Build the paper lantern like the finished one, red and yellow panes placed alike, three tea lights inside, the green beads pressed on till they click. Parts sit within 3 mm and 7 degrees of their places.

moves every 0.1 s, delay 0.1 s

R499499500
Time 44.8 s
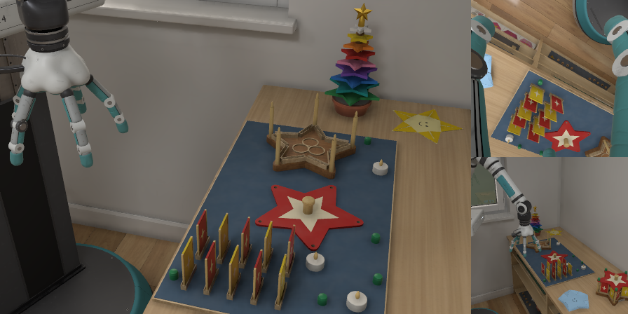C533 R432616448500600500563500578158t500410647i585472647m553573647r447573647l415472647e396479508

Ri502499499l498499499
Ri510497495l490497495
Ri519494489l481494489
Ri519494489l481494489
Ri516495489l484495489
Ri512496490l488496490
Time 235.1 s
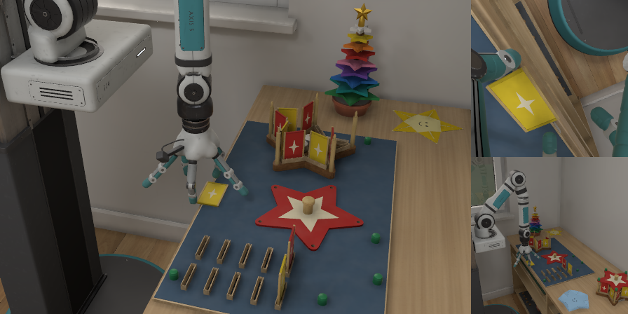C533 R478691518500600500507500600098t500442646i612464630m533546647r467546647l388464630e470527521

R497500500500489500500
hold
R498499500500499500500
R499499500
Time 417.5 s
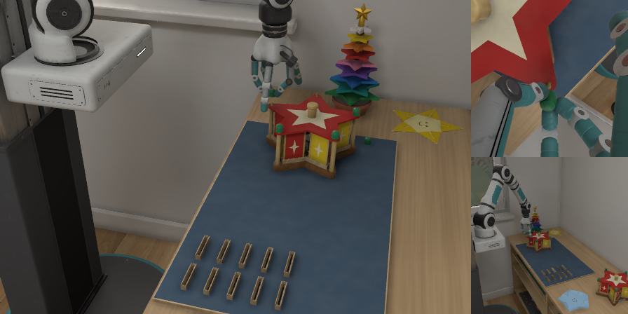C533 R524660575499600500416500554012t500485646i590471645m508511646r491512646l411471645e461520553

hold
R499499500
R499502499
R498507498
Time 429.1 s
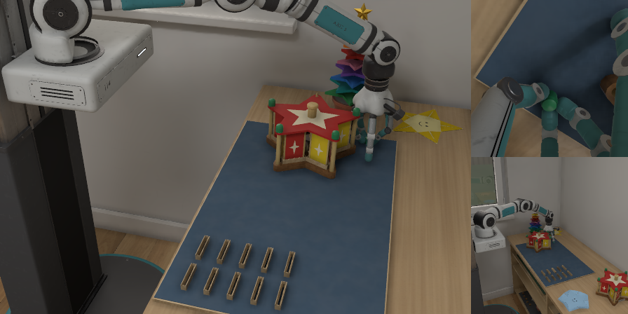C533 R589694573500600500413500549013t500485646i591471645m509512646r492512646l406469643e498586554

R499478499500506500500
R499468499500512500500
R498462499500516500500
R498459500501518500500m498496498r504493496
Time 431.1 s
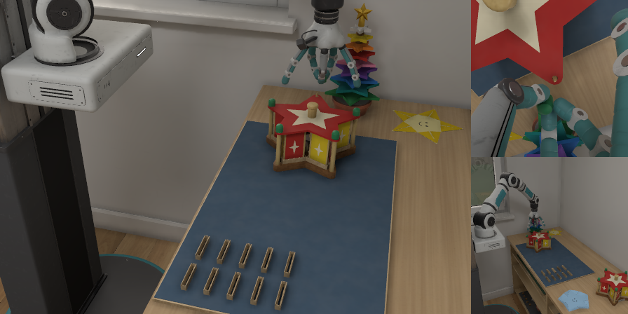C533 R555658586501600500515500599011t500487646i591471645m506510645r490513647l411471646e476536559

R497503500
hold
Rt499507496m497496497
R499500499
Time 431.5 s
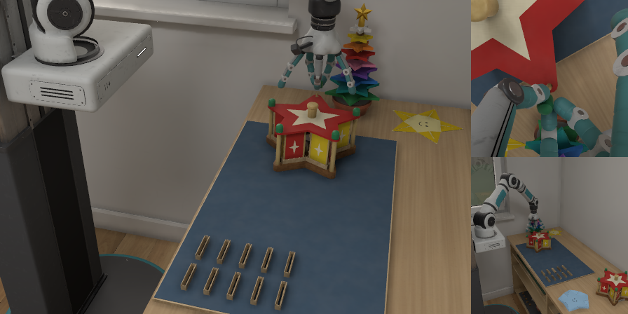C533 R554660587500600500519500598012t500487646i591471645m507510646r490513647l411471646e477536559

R497505500
R495509501t499507496m499498498r506491494
R495509501
R498508500t499506496m499500499
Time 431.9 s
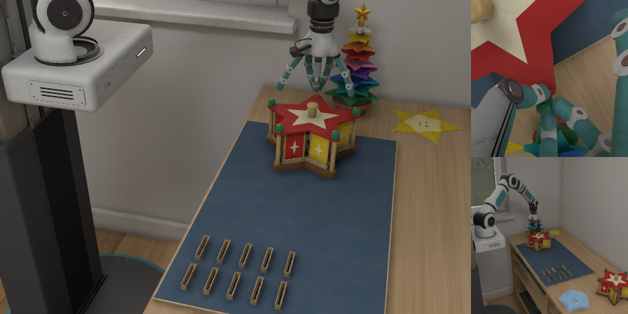C533 R553663587500600500519500598010t500487646i591471645m506508644r490513647l411471646e477538560

R499507499
R499505499
R499503499
R499502499t499507497m498500500r507491494
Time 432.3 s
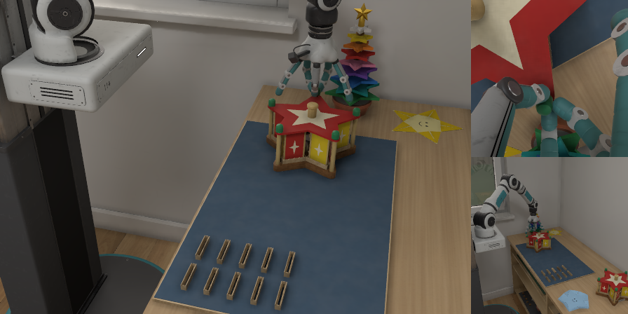C533 R553666587500600500519500598011t500487645i591471645m507508644r490513646l411471646e478539560

R499501499
hold
hold
R498499500t499505498m498500500r505492496
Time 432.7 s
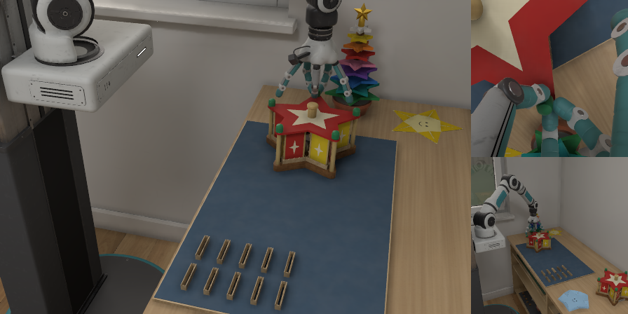C533 R553667587500600500519500598011t500487646i591471645m507509644r491513646l411471646e479539560

Rt500502499m499500500r502497499
Rt500499500m500500499r499500500
Rm501500500
Rt500499499m501501499r500501499
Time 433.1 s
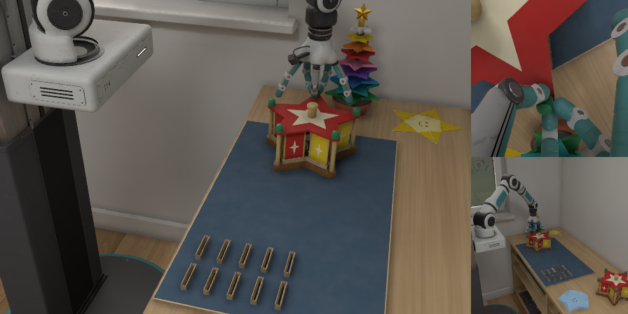C533 R553667587500600500519500598013t500486646i591471645m507509644r490514647l411471646e478539560

Rt500499499m501502500r500501499
Rt500497499m502503500r499503499
Rt500497500r498503500
Rt500497501i504499498m502503501r498502500l496499498
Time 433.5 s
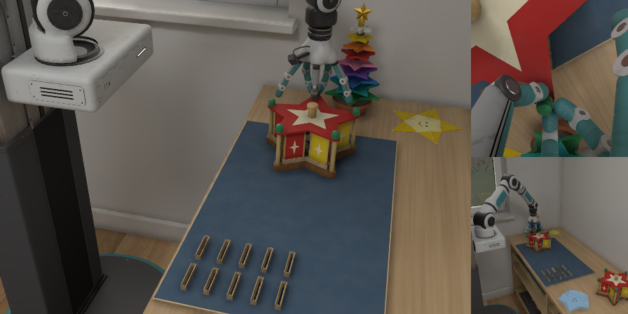C533 R553667587500600500519500598017t500484645i591471645m508511644r489516646l411471646e478539560

Rt500497501i512496492m502503502r499500501l487496492
Ri516495489m502503502r500499500l487496492
Ri516495489m502503501l487496492
Ri511496492l488496491
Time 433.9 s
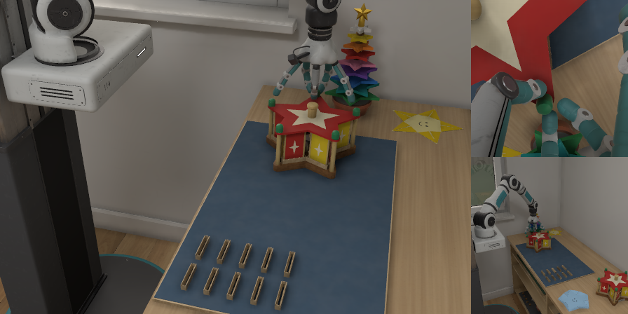C533 R553667587500600500519500598022t500480646i602467637m511514646r488517647l400468639e478539560

Ri507497494l490496492
Rm501501501l493497493
R499498499i502499498
R499494499i503499497l498499498
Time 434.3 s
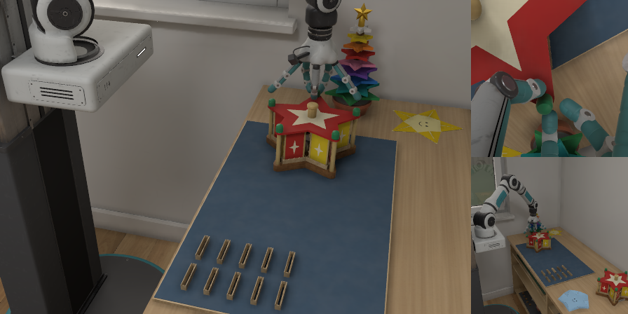C533 R553667587500600500519500598024t500480646i610464632m512516646r488517646l389464631e478539560

R499490499t500501500i503499497m499499500r501499500l498500499
R501487499t500504500i502500498m497496500r503496500
R503487498
R502490498t500504500m497496500r503496500
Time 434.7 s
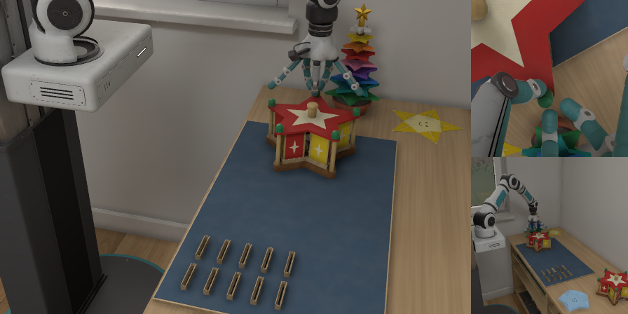C533 R554663587500600500519500598020t500482646i611464631m511515647r489515647l387463629e477537560

R500494499t500504500m496495500r503496500
Rt500504500r503496500
Rt500504500m496495499r503496500
Rt500505500m496495499r503495500
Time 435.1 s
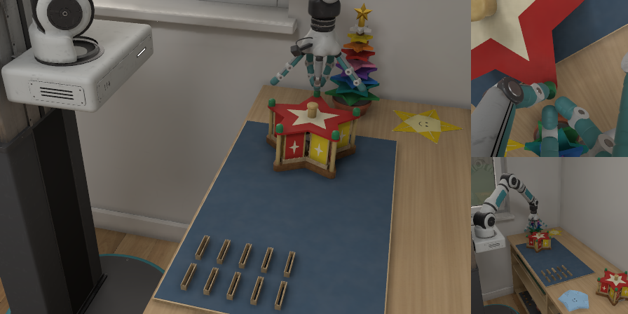C533 R554661587500600500519500598010t500487646i610464632m508510647r493511647l387464629e477537559

R499501499t500505500m496495500r503495499
R499502499t500505500m495495502r505494501
R499503499t500505500m495495501r505495501
R499504499t500503498i502499498m494494498r506494499
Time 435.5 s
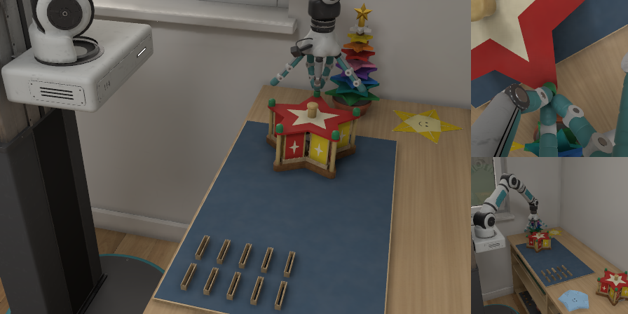C533 R554662587500600500519500598001t500492647i610464632m506506650r493507649l387464629e477538560

R498505499t500514491i500500499m487484490r512487488l502501502
R498508499t500520486i496501504m484481486r515483485l507502506
R498511498500500500500t500513492i491503507m488488491r511489491l507502506
R498513498t500523484i493502505m481479483r517481484l506502505
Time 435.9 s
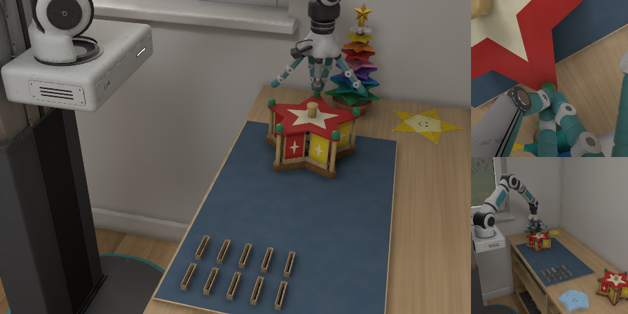C533 R554663587500600500519500598000t500494646i607465634m506503650r494504649l391465632e478538560

R498515498t500532472m474469471r523472472l506502505
Rt500532471i494502504m474469470l506502505
Ri493502504r523472471l506502505
Rl504501503
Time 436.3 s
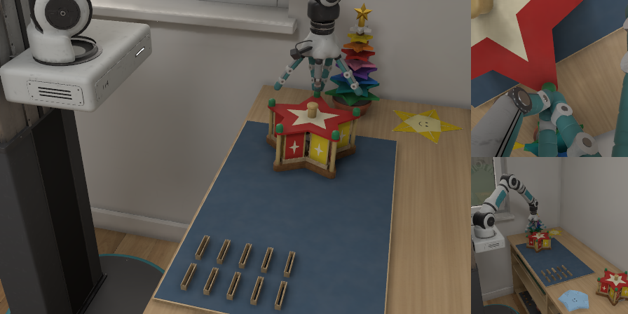C533 R555663587501600500519500598000t500495645i600468640m505502649r494504649l397467638e478538560

R497515498t500532472i495502503
R497513498i495502503
R497503498
R496489497t500531473m475471471r523473472
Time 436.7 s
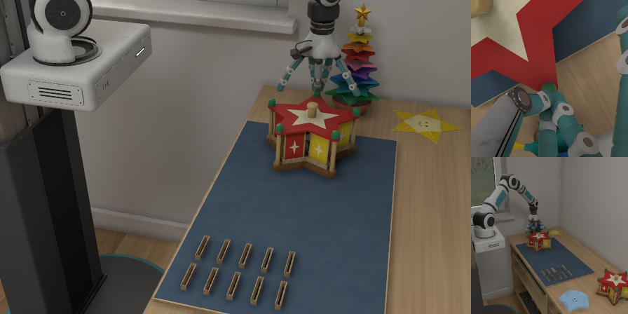C533 R555663587501600500519500598000t500496645i593470644m506502650r494504649l400467640e478538560

R492469495t500517484i504499498m483482483r515484483l497499498
R486452493t500488499i512496492m499504495r497508497l496499497
R473453491t500472503i519494487m515526498r486523500l489497491
R463463488t500469503i516494488m516528498r484526499l491497492
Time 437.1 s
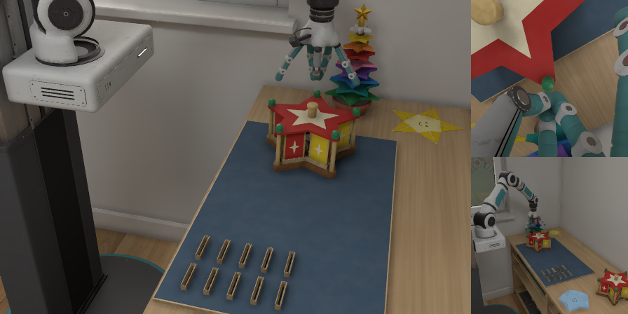C533 R551649585500600500519500598000t500493642i598468641m506503648r493505646l398467639e468527556

R456475485t500474503i512496491l492497493
R453484483m509513499r492512499l493498494
R458491485t500495500
R468496488l494498494
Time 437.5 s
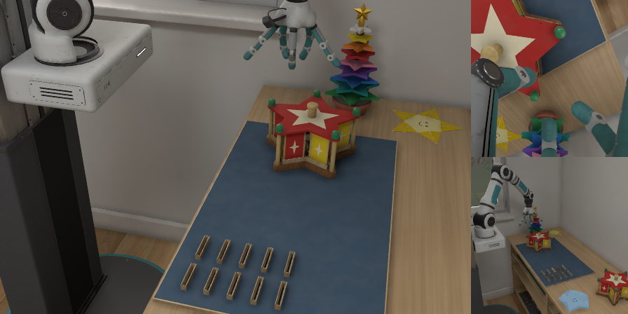C533 R532640579500600500519500598057t500462646i612464630m521529647r479529646l391465633e453515551

R482499493l497499497
hold
Rl497499497
Rl497499497
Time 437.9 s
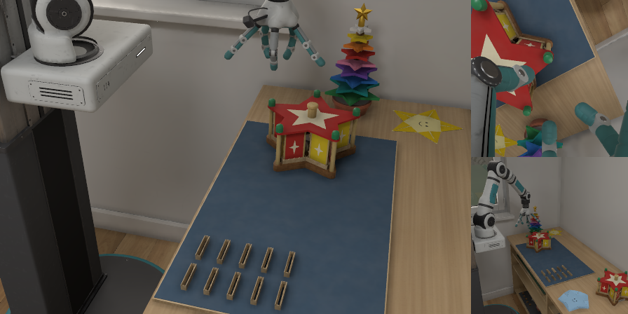C533 R526639577500600500519500598059t500462646i613463629m522530646r478530646l389464631e450513550

Rl498499498
hold
hold
hold
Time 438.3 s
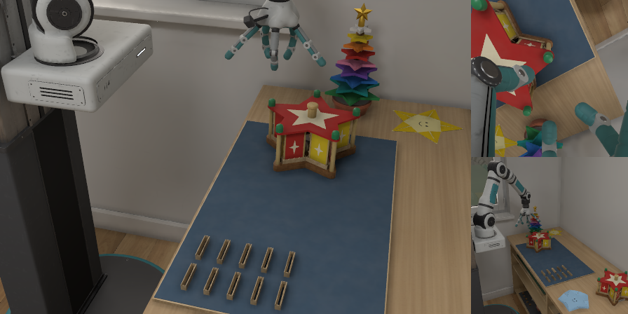C533 R526639577500600500519500598059t500462646i613463629m522530646r478530646l387463629e450514550

hold
hold
hold
hold
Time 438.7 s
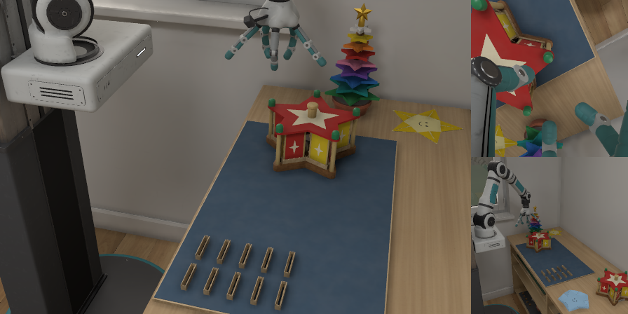C533 R526639577500600500519500598059t500462646i613463629m522530646r478530646l387463629e450514550

done
